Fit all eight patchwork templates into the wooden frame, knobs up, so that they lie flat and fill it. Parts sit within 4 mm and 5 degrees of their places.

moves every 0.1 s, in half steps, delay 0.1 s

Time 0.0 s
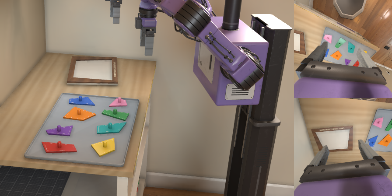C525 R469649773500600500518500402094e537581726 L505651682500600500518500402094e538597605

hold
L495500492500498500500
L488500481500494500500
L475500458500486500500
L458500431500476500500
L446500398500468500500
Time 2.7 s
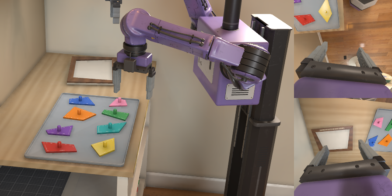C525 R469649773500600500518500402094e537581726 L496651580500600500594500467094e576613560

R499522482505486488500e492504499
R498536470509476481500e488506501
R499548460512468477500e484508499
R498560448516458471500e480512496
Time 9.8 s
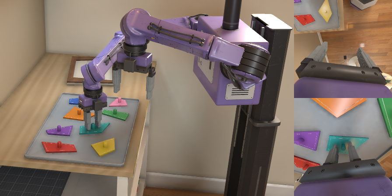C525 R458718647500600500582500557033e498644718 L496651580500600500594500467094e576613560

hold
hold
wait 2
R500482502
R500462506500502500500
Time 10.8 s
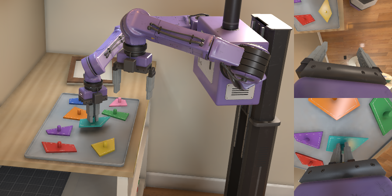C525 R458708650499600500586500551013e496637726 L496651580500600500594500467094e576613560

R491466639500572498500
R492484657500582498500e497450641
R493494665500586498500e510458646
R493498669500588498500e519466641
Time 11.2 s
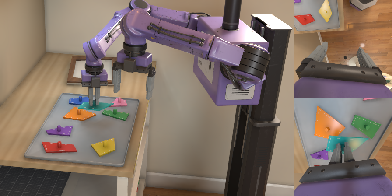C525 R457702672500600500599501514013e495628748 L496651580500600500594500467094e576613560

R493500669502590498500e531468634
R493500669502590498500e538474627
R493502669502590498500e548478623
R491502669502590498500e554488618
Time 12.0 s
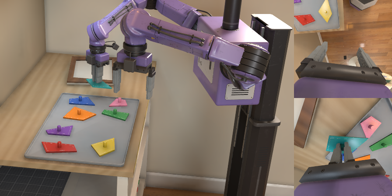C525 R455702726500600500566500425013e511623787 L496651581500600500594500467094e576613560

R492500671500590498500e569518583
R492500671502590498500e568524575
R492502671502590500500
R493502669502590500500
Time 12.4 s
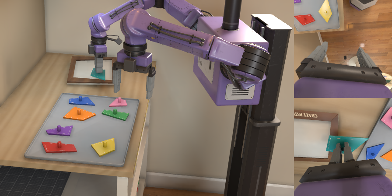C525 R453702754500600499522499402013e523626800 L496651581500600500594500467094e576613560

R493502669502590500500
R491502669502588498500
R492502671502588498500e541530531
R492502671502588500500
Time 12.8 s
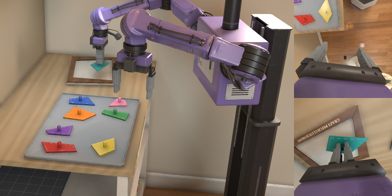C525 R452702781500600499472499404013e531631807 L496651581500600500594500467094e576613560

R491506667502588500500
R493512659502584500500
R495528637502572500500
R497542609502556500500
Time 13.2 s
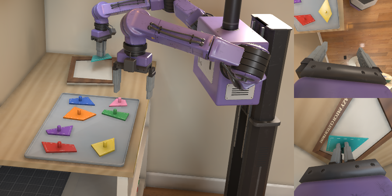C525 R451703807500600499431499427013e533633809 L496651581500600500594500467094e576613560

R498552570502536500500
R497550540
R499536518
hold
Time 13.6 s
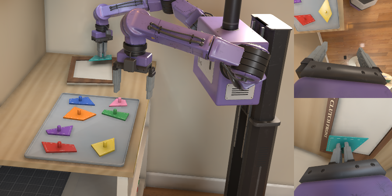C525 R451711818500600500418500443013e531634807 L496651581500600500594500467094e576613560

R500506502
L502500500
hold
hold
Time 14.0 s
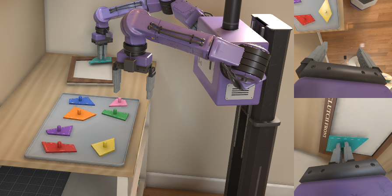C525 R451713818500600500418500443013e531635807 L496651581500600500594500467094e576613560

R500502498
R502506498
R502510498
R500514500
R500512500
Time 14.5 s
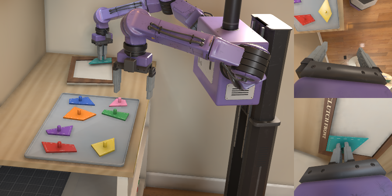C525 R451714818500600500418500443013e530635807 L496651581500600500594500467094e576613560

R500510502
R502506502
R504506504
hold
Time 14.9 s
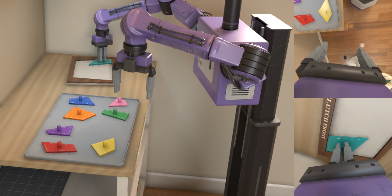C525 R451715819500600500418500443013e530635807 L496651581500600500594500467094e576613560

hold
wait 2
R500502502500500500519
hold
hold
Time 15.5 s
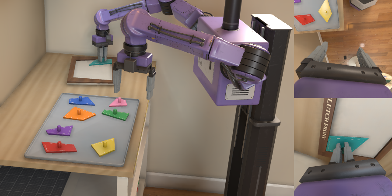C525 R451716819500600500418500443032e530635807 L496651580500600500594500467094e576613560

hold
R500488498
R500470496e513504507
R505452482500498500500e523502512
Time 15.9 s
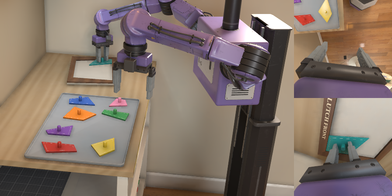C525 R451715819500600500418500443032e531635808 L496651581500600500594500467094e576613560

R509440457500496500500e531500516
R516444422500492500500e531498516
R523458386500488500500
R527476357500484500500
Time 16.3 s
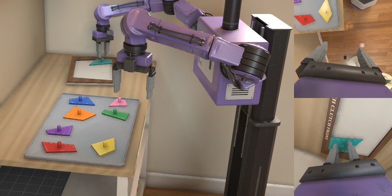C525 R453706811500600500419500441032e536635810 L496651581500600500594500467094e576613560

R529488341500482500500
R533496335500480500500
R535500333500480498500
R535500331498480498500e466462475
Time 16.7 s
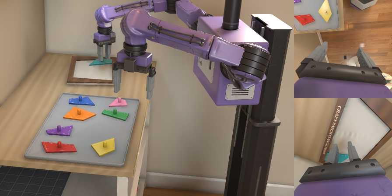C525 R457704786499600501426500433032e536633810 L496651581500600500594500467094e576613560

R535500331498480498500e455458465
R534500329498480498500
R536502329498482500500
R536502329498482500500e432446429
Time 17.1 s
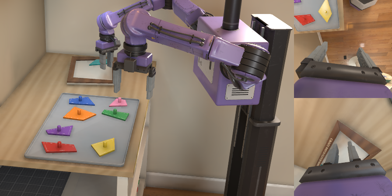C525 R462704759500600501434500425032e527625803 L496651581500600500594500467094e576613560

R536502329498480500500e429452419
R534502329498480498500e426458408
R534502329498480498500e428462397
R534502329498480498500e431468387
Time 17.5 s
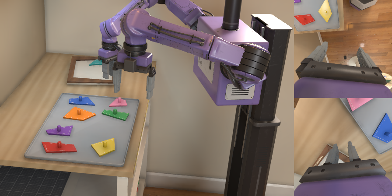C525 R467704731500600501442501419032e516617789 L496651581500600500594500467094e576613560

R536502327498480498500e436472379
R534504329498480500500e442482374
R535504331498482500500e450490372
R532506343498482500500e458498377
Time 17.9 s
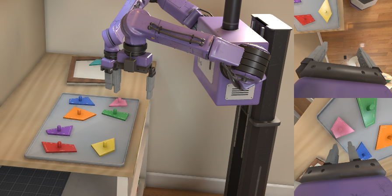C525 R472704704500600501451501413032e506613768 L496651581500600500594500467094e576613560

R529510361496484498500e469504388
R523518392496488498500e477512410
R516530426e481520437
R509530457498496500500
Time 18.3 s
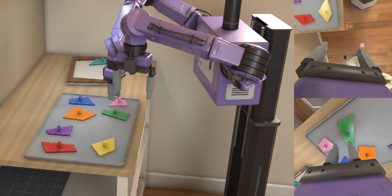C525 R476706683500600501459501409032e501614753 L496651580500600500594500467094e576613560

R504524480
hold
R502504498
hold
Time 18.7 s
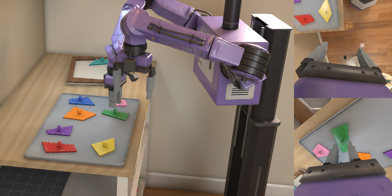C525 R477709679500600500460500408032e500615750 L496651581500600500594500467094e576613560

hold
R500512500
R500526502
R502538502
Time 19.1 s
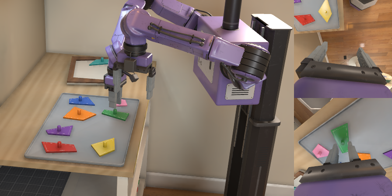C525 R477711679500600500460500408032e500616750 L496651581500600500594500467094e576613560

R502540502
R502534500
R500524500
R500514500
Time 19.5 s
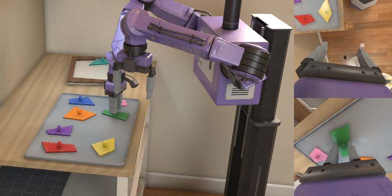C525 R477717679500600500460500408032e498618748 L496651581500600500594500467094e576613560

R500508500
hold
hold
L500500500
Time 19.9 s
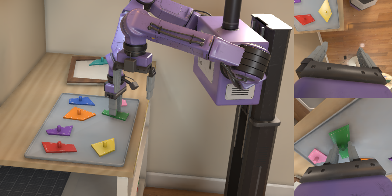C525 R477718679500600500460500408032e498619748 L496651581500600500594500467094e576613560

R500500500500500500476
Re498506504
hold
hold
hold
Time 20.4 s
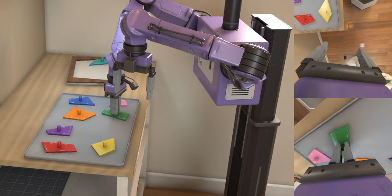C525 R477718679500600500460500408013e498619748 L496651580500600500594500467094e576613560

hold
R500482502
R498460506500498500500
R496434520500490500500
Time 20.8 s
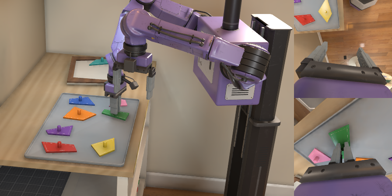C525 R477715679500600500460500408013e499618749 L496651580500600500594500467094e576613560

R493422541500478500500e519470559
R488428579500460500500e524484594
R483446614500442500500e528502622
R477468644500428500500e535522642
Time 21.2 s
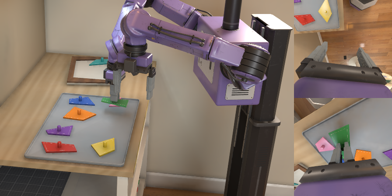C525 R476704690499600500478499403013e502615762 L496652580500600500594500467094e576613560

R475486659502420500500e544540647
R473496667502416500500
R473500669502414500500
R474502671502412500500e576560624
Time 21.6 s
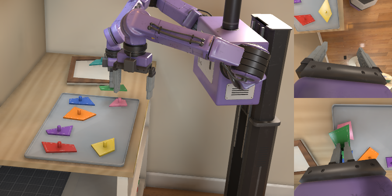C525 R471702716500600499523499403013e511621786 L496651581500600500594500467094e576613560

R474502671502412500500e581564612
R476504672502412500500e584566598
R474502673504414500500e583562582
R474502673504414500500
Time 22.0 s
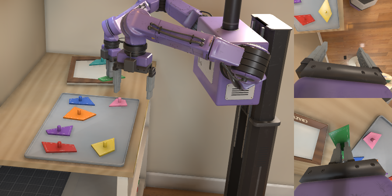C525 R467702743500600499567499425013e525632803 L496651581500600500594500467094e576613560

R474502671502414500500
R474502671502412500500
R474502671502412500500
R473506669502414500500
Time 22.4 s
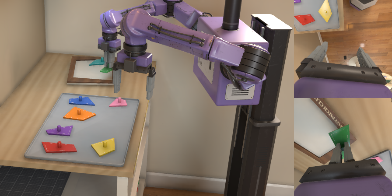C525 R463702771500600499594500465013e536640811 L496651581500600500594500467094e576613560

R475512661502420500500
R479528640502430500500
R485544612502444502500
R490554573502464502500
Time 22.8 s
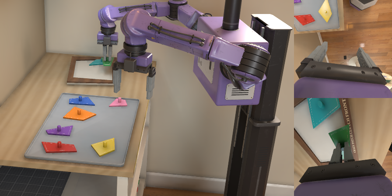C525 R460705794501600499600500506013e541643813 L496651581500600500594500467094e576613560

R493554541502480502500
R497538518
hold
hold
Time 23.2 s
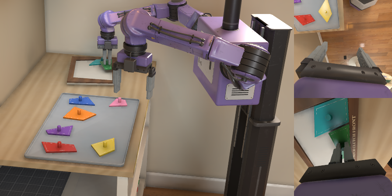C525 R459712799500600500599500515013e541644813 L496651581500600500594500467094e576613560

hold
hold
R500504498
R500508498500502500500
R500512498
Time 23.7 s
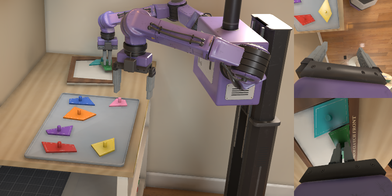C525 R459713799500600500599500514013e541644813 L496651581500600500594500467094e576613560

R500512500
R502512500
R502510502
R502508502
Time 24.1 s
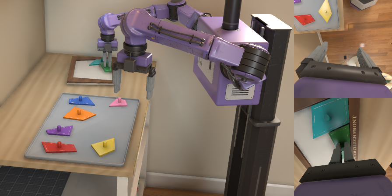C525 R459715799500600500599500514013e540644813 L496651581500600500594500467094e576613560

R502506504
hold
hold
hold
R502502502500500500520
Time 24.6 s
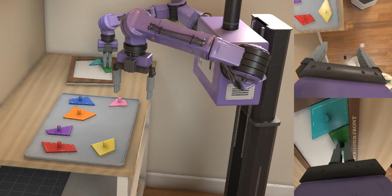C525 R459716799500600500599500514013e540644813 L496651580500600500594500467094e576613560

hold
hold
hold
R500496500
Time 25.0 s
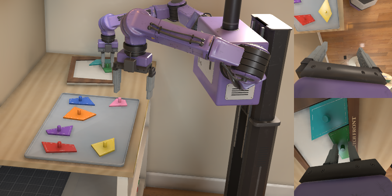C525 R459716800500600500599500514033e541644813 L496651581500600500594500467094e576613560

R500482498
R502464494500502500500
R506446473500512500500
R512440449500522500500
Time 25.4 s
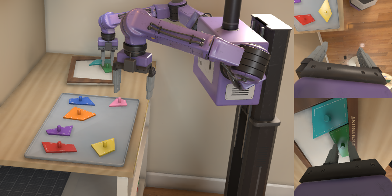C525 R460711798500600500599500512033e542644813 L496651581500600500594500467094e576613560

R519448410500538500500
R526464380500552498500
R533482357500562498500
R538492346500568498500
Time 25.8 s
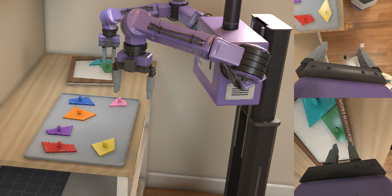C525 R463704781500600500599500487033e541642813 L496651581500600500594500467094e576613560

R539498340500570500500
R539500338498570500500e446472472
R539500338498570500500e435462461
R539502338498570498500e426458452
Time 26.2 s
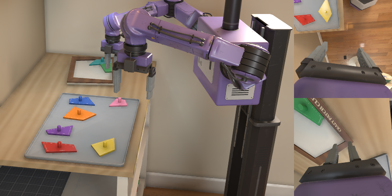C525 R469704756499600501586501450033e533637809 L496651581500600500594500467094e576613560

R539502336498570498500
R539502336498570500500
R539502340498570500500
R538502348498566500500e422448404
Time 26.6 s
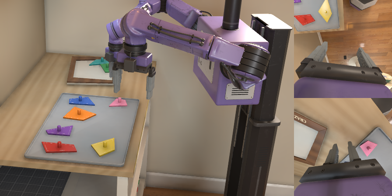C525 R475704729500600501560501420033e519628797 L496651581500600500594500467094e576613560

R533506365498560500500e432456405
R527514383498550500500e443470410
R519524416498536500500
R512532449498522498500
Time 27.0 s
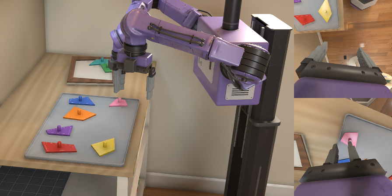C525 R479706710500600501534501406033e509622783 L496651580500600500594500467094e576613560

R506526475
R501516490498504500500
hold
hold
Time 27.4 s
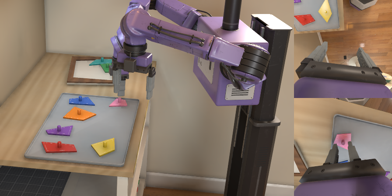C525 R480709707500600500529500404033e506622779 L496651581500600500594500467094e576613560

hold
R502514500
R502526500
R502538502
R500538500
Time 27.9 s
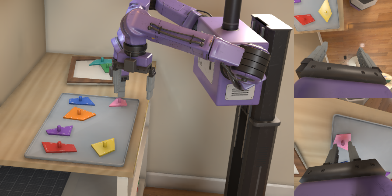C525 R480712706500600500530500404033e506623779 L496651581500600500594500467094e576613560

R500534500e492520499
R500526500
R500516500
hold
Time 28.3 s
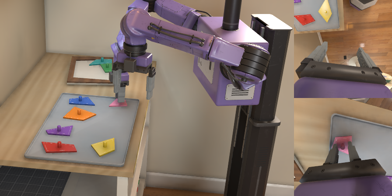C525 R480717706500600500530500404033e504626778 L496651580500600500594500467094e576613560

hold
R500502500
R500502500500500500475
hold
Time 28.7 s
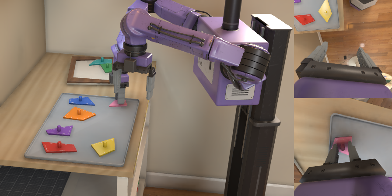C525 R480718706500600500530500404027e504626778 L496651580500600500594500467094e576613560

R500500502
hold
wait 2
R500482500
R498462502500498500500
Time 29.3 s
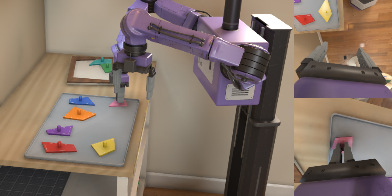C525 R480718707500600500530500404013e504626778 L496651581500600500594500467094e576613560

R493438515500492500500
R487424533500482500500e531482542
R475428566500466500500e543498565
R462442597500448500500e555516584
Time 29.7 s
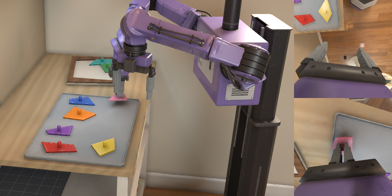C525 R479708710500600500535500406013e509623784 L496651580500600500594500467094e576613560

R452466624500434500500e561534589
R445484641502426500500e563542583
R442496649502422500500e562546573
R440500653502420500500e559548563
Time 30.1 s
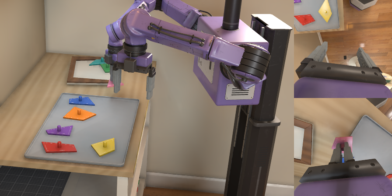C525 R471702729500600499566500425013e519629798 L496651581500600500594500467094e576613560

R440500653502420500500e556542554
R440500655502420500500e548538542
R440502655502420500500e539532531
R440502655502420502500
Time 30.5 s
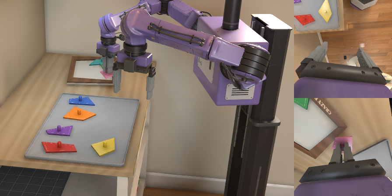C525 R462702754500600499592499461013e528636806 L496651581500600500594500467094e576613560

R440502653502420502500
R440502653502420502500
R440506649502422502500
R443514641502426502500
